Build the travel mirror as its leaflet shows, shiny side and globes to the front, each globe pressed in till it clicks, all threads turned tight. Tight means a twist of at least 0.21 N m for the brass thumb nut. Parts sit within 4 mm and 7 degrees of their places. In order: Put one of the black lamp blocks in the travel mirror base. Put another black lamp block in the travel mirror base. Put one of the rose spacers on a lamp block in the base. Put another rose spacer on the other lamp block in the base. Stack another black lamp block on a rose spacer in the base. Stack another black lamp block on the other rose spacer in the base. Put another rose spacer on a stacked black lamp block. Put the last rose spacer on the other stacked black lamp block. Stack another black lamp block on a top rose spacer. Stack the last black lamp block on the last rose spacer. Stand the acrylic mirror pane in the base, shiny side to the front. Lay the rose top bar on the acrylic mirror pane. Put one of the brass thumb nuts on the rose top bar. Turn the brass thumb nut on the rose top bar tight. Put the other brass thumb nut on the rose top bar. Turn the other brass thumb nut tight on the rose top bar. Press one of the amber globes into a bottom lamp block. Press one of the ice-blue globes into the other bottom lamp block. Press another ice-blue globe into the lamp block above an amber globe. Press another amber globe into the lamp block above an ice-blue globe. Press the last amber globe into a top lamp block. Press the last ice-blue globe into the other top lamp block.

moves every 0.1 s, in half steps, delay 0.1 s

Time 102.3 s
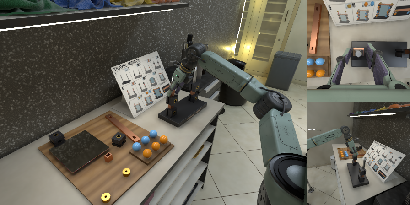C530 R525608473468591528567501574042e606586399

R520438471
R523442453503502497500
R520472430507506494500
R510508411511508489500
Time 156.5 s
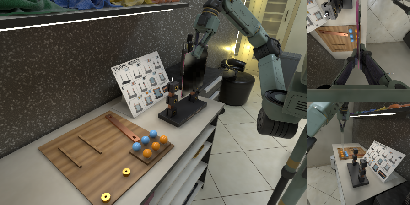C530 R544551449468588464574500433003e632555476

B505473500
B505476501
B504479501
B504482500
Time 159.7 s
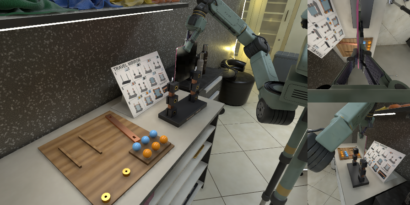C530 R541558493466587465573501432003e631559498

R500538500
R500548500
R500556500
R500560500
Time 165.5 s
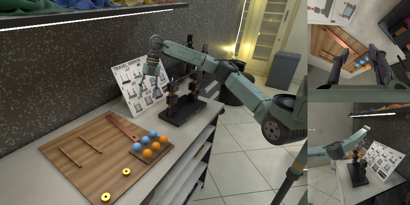C530 R492608467484595472599515495054e586581472

B493517500
B497509500
hold
hold
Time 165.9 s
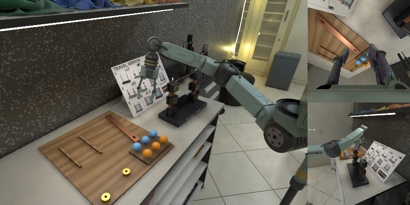C530 R490608460484595472599515495054e584581463

hold
hold
hold
R491504496504494502500
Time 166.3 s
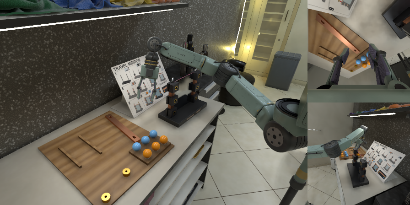C530 R491608461484595472599515495054e584581463

R478510491508486501500
R466516484511478500500
R458520481514474502500
R454522481516470502500
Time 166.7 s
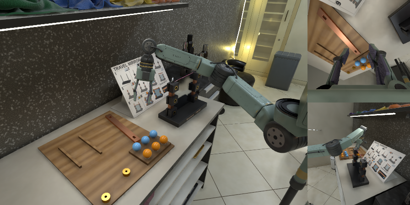C530 R485611458487596476598516509054e579581461

R453522483514470502500
R453524483515470500500
R455524484516470498500
R455522484516468498500
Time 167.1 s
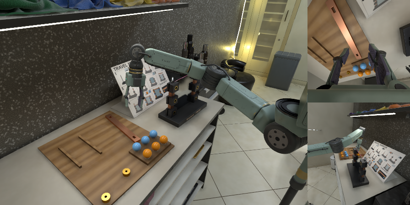C530 R475616454492598484593513533054e568581455

R457520485516470498500
R454522486517470496500
R454524486515470495500
R462536487512476496500
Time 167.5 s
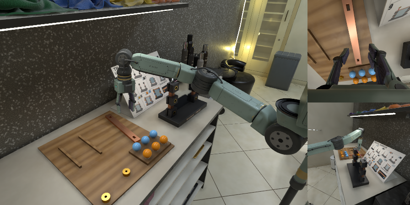C530 R465621451498600494583505555054e555581444

R472550489510482497500
R484548496505488498500
R494536498
R498518499
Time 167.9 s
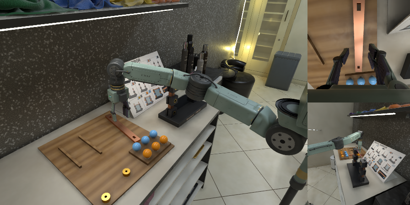C530 R460631449501600500576500565054e548585438

hold
R500502500
hold
hold
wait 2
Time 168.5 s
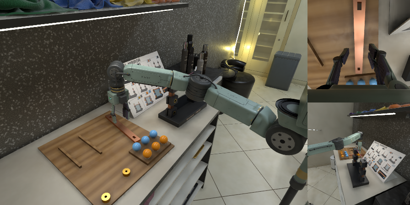C530 R460632449500600500576500565054e548586438

hold
R502500501
hold
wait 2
R499516502502500501500
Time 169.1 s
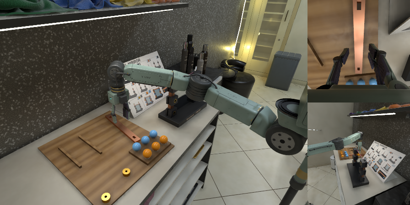C530 R460632449500600500576500565054e548586439

R501532503
R502542501
R500542500
R501536498
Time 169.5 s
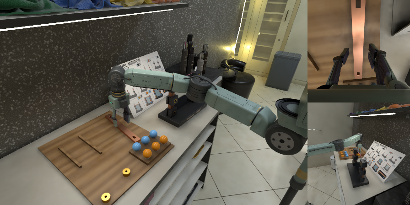C530 R460639449500600501576500565054e549588441

R500528500500500500465
R500516500
R500508500
hold
